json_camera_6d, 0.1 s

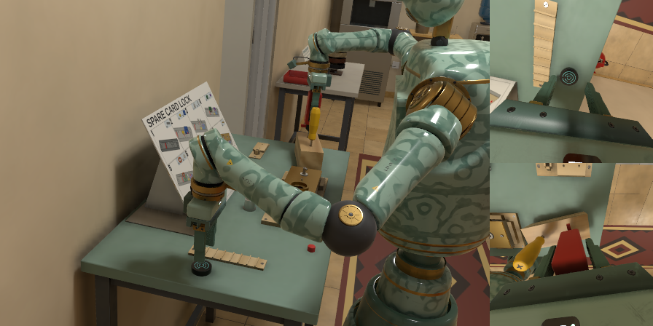R 222 -181 1669, -9 92 38, 1 -38 93, 54. L -81 172 1036, -8 92 38, -25 35 -90, 55. Base. Camera 613, 8 -92 -37
{"right": {"position": [0.222, -0.181, 1.669], "rotation": [-0.996, -0.084, -0.024, 0.010, -0.379, 0.926], "gripper": 0.054}, "left": {"position": [-0.081, 0.172, 1.036], "rotation": [0.965, 0.170, -0.200, -0.248, 0.347, -0.904], "gripper": 0.055}, "base": [0.000, 0.000, 0.000]}

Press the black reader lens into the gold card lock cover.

{"right": {"position": [0.223, -0.186, 1.666], "rotation": [-0.996, -0.086, -0.024, 0.009, -0.371, 0.929], "gripper": 0.054}, "left": {"position": [-0.083, 0.177, 1.040], "rotation": [0.965, 0.170, -0.200, -0.248, 0.347, -0.904], "gripper": 0.055}, "base": [0.000, 0.000, 0.000]}
